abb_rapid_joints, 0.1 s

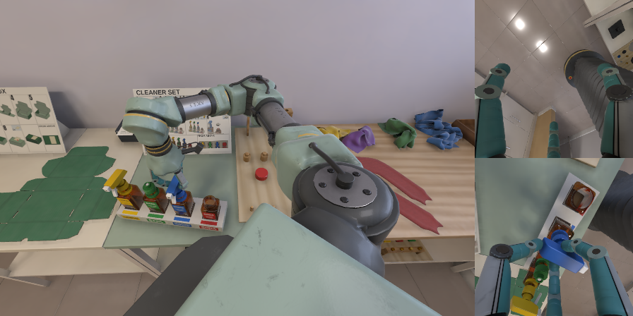R joints 78 46 -78 122 -140 123 94, 421 -209 194, 3 -5 -100, -47 88 -5, 29, tips 0 -28 145, 18 11 145, -15 10 146. L joints 138 85 -112 124 -126 141 -74, 303 430 349, 0 0 -100, 50 -87 0, 142, tips 0 82 147, 71 -41 147, -71 -41 147. Torso joints 423. Base. Head -52 47. Camera 72 -61 658, 41 -54 -74, -79 -61 0
T_ROB_R: MoveAbsJ [78.4,45.9,-78.1,122.2,-140.3,123.2,93.9], vmax, fine, tool0;
T_ROB_R: g_MoveTo 29.1;
T_ROB_R: Set_thumb [0.0,-28.1,144.8];
T_ROB_R: Set_index [18.5,10.9,145.3];
T_ROB_R: Set_middle [-15.2,9.9,145.6];
T_ROB_L: MoveAbsJ [138.2,85.1,-111.6,123.9,-126.2,141.3,-73.7], vmax, fine, tool0;
T_ROB_L: g_MoveTo 142.1;
T_ROB_L: Set_thumb [0.0,82.0,146.6];
T_ROB_L: Set_index [71.1,-41.0,146.5];
T_ROB_L: Set_middle [-71.1,-41.0,146.5];
Set_torso [423.1];
Set_base [0.0,0.0,0.0];
Set_head [-52.1,47.3];

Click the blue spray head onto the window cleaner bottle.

T_ROB_R: MoveAbsJ [77.6,45.8,-78.4,121.9,-140.7,122.6,94.0], vmax, fine, tool0;
T_ROB_R: g_MoveTo 14.3;
T_ROB_R: Set_thumb [0.0,-15.1,139.3];
T_ROB_R: Set_index [-5.5,2.9,132.3];
T_ROB_R: Set_middle [8.8,0.9,131.6];
T_ROB_L: MoveAbsJ [138.2,85.0,-111.7,123.7,-126.1,141.1,-73.6], vmax, fine, tool0;
Set_head [-51.9,47.3];
